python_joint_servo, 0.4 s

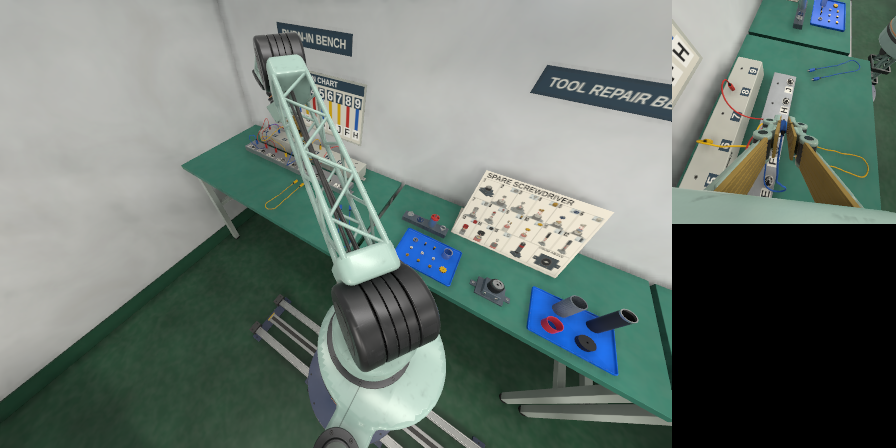R joints 34 68 47 -20 90 -35, 731 -617 1008, -52 -5 -85, -9 100 0, 12. Torso joints 224. Base. Camera 23 147 1648, 36 -52 -78, -82 -57 0
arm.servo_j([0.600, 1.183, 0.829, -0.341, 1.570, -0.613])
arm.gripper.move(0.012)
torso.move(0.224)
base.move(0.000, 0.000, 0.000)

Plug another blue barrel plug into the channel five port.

arm.servo_j([0.689, 1.119, 0.818, -0.156, 1.372, -0.672])
arm.gripper.move(0.000)
